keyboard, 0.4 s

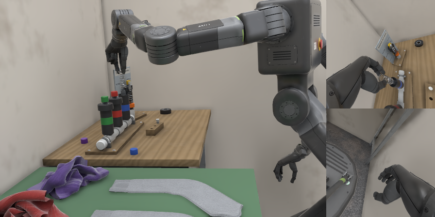R 533 703 1581, 0 100 0, -86 0 51, 40, tips 15 20 124, 21 74 126, 4 75 125, -12 75 122, -28 77 109. L -174 131 1443, 0 100 0, 42 0 -91, 17, tips 15 -30 124, 24 -61 126, 6 -64 125, -10 -42 56, -22 -42 51. Base. Camera 1180, -1 20 98, 100 6 0

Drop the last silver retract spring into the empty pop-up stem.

L> d1 f5 j1 x14
